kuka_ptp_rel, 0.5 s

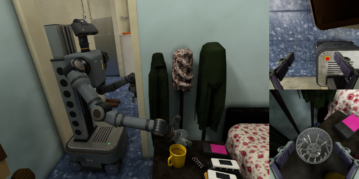R joints 33 21 54 59 -66 113, 677 -289 476, 51 51 -70, 71 -71 0, 106. L joints -16 0 131 0 -115 0, 322 217 470, 0 0 -100, 0 -100 0, 106. Torso joints 363. Camera 583 -977 1060, -19 91 -37, 98 17 -10

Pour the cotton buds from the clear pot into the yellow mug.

R: PTP_REL {A1 0.36, A2 -0.07, A3 -0.58, A4 -0.04, A5 0.08, A6 -0.25}
